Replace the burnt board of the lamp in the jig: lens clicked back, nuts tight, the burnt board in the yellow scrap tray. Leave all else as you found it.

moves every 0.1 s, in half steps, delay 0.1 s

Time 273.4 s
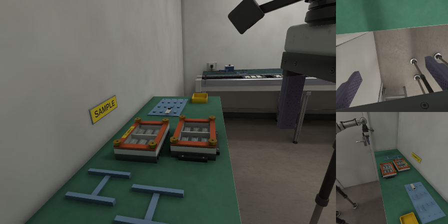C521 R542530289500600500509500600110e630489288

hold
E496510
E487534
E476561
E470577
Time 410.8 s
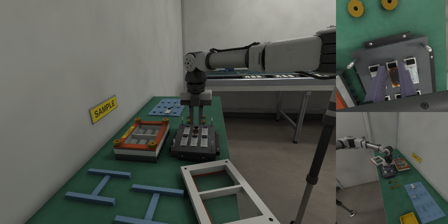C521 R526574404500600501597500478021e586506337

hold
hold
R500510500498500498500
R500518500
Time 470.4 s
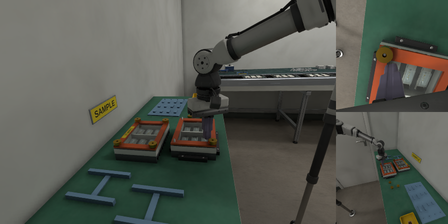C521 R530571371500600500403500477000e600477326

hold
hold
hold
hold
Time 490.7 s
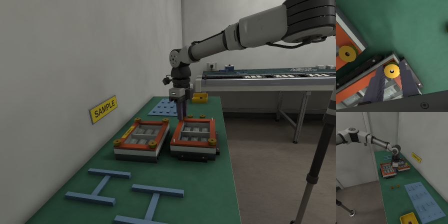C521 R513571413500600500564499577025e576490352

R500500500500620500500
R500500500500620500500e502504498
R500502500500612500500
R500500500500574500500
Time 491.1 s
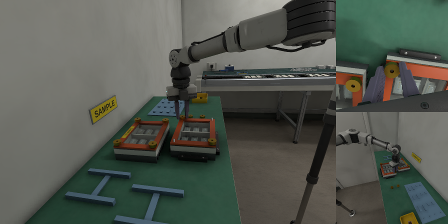C521 R513571413500600500600500505025e576492352

R500500500500530500500
hold
hold
R500500500500502500511
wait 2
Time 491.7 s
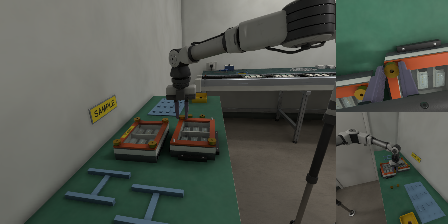C521 R513571413501600500599500483024e576493351

hold
hold
hold
R502496502500498500500
R503470508500490500500
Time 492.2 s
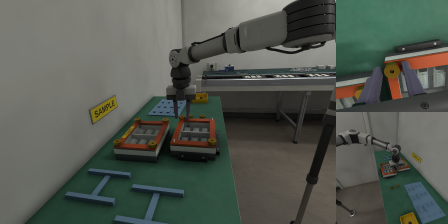C521 R513571413501600500598500482035e576493351

R509444521500478500500e499464508
R521448556500468500503e491462525
R534472592500464500500e482476545
R541498612500462500500e475492558
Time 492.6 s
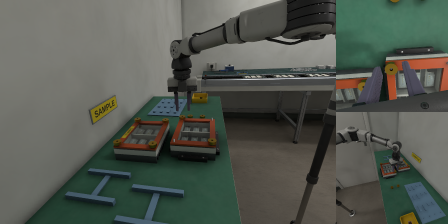C521 R515563418500600500600500496035e576487353

R541514612500462500500e474502564
R534540594500462500503e474518564
R526566573500462500500e479534553
R513578541500466500500e486538534
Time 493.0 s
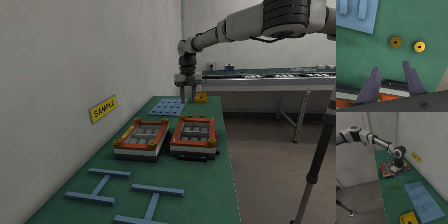C521 R523566440500600500597500523038e571488366

R506570513500476500500e492536517
R500542500500486500500e498524502
Re500506500
hold
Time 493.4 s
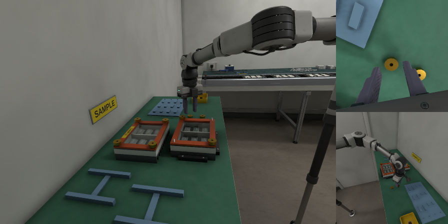C521 R525579446501600499591500541038e568495371

hold
R500514498502502502500
R498528498
R500532498
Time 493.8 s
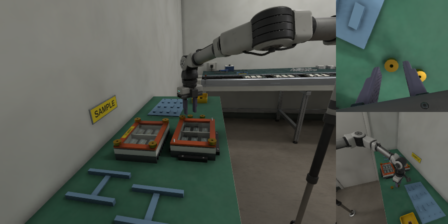C521 R525580446500600500591500541038e569495371

R500524502
R500514500
R498508500
hold
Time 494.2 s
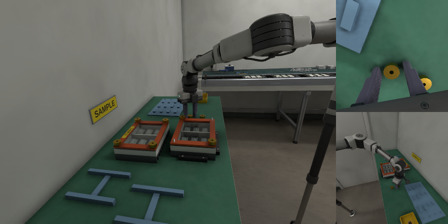C521 R525585446500600501592500540038e568498371

hold
R500500500500500500462
hold
hold
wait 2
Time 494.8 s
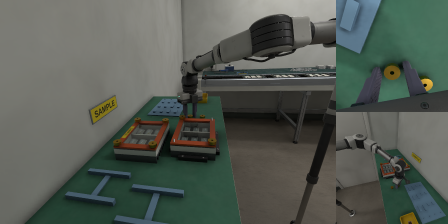C521 R525586446500600501592500540031e568499371

hold
hold
hold
R500466500500472500500
R502430500500442500500e503454494
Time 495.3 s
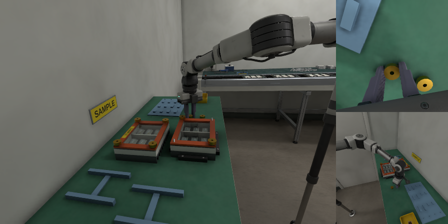C521 R525585446500600501591500542025e568499371

R499400492500418500500e508432487
R497396478500404500500e512436480
R487420447502394500500e521448457
R479452414502392498500e525462444
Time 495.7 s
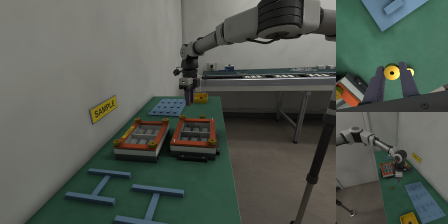C521 R524566443499600500550500586025e570487368

R472478389502394498500e530476434
R468490379500396500500e532480435
R468498375500398500500e534484437
R468498375500398500500e533488443
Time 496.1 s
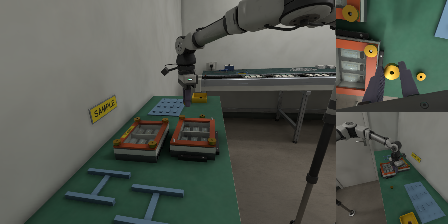C521 R518561420499600500477500597025e576481355

R468496375500398500500e532490450
R466496375500398500500e531490456
R468496375500398500500e527492462
R468496377500398500500e526496466
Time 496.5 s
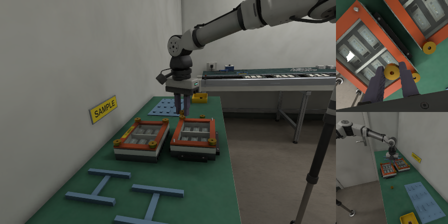C521 R512561394500600500418500557025e583479344

R468498379500398502500e521498473
R469506387500400502500e516502480
R477524418500410502500e505510489
R488540451500426500500e498518496
